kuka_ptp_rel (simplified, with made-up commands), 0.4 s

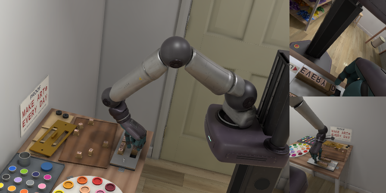R joints -20 59 -32 95 -147 -75 -13, 414 -13 46, 0 0 -100, -97 26 0, 13, tips 15 27 125, 15 66 126, 7 44 66, -10 40 60, -22 40 54. Torso joints 728. Base. Camera 533 1216 1005, -9 -86 -51, -99 2 14

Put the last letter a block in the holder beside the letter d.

PTP_REL {A1 6.27, A2 2.22, A3 -0.70, A4 -7.60, A5 16.92, A6 -4.51, A7 22.23}
GRIP(11.4)
SET_middle({middle_x 0.0, middle_y -0.6, middle_z 2.9})
SET_ring({ring_x 0.1, ring_y 0.3, ring_z 3.1})
SET_little({little_x 0.3, little_y 0.5, little_z 3.2})
